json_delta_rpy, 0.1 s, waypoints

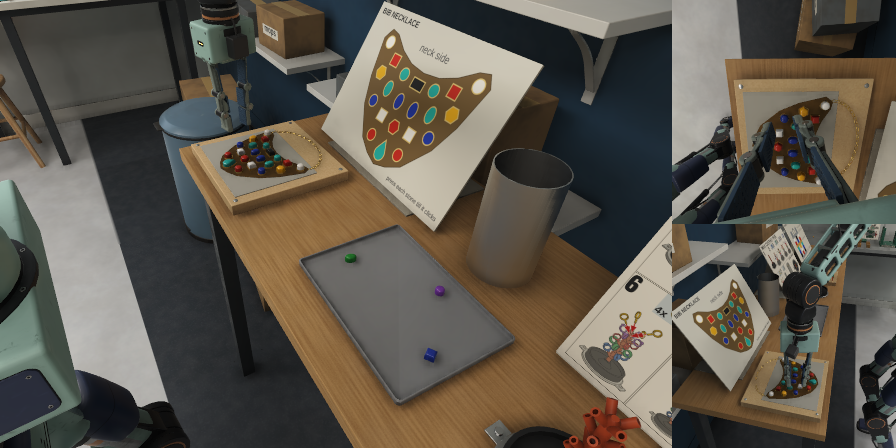R 460 408 93, 1 0 -100, 98 19 1, 30. Base. Camera 163 -380 489, 44 64 -63, 83 -56 2

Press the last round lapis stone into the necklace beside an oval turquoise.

{"arm": {"position": {"x": 0.0, "y": 0.0, "z": 39.0}, "rotation": {"roll": -0.1, "pitch": 0.5, "yaw": -7.0}, "grip": 0.51}, "base": {"forward": -0.2, "left": -0.2, "turn_left": 0.0}}
